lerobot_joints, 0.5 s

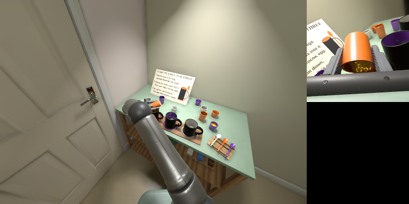R joints -35 58 -8 75 -71 101 -28, 624 102 153, 18 -98 0, -93 -17 -33, 51. Torso joints 424. Camera 18 147 668, 78 -2 -63, -3 -100 0
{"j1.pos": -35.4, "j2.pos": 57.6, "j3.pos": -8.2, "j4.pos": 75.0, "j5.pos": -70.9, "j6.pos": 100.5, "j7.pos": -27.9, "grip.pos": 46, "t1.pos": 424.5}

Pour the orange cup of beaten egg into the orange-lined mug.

{"j1.pos": -32.8, "j2.pos": 52.7, "j3.pos": -5.0, "j4.pos": 77.1, "j5.pos": -66.5, "j6.pos": 95.1, "j7.pos": -26.6, "grip.pos": 37, "t1.pos": 424.5}
